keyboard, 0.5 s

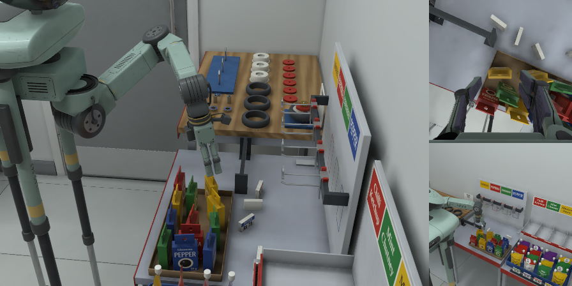R -15 762 1134, 17 98 5, 28 0 -96, 74. Base. Camera 918, 0 52 85, 100 0 0

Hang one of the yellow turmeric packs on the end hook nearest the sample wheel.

> f7
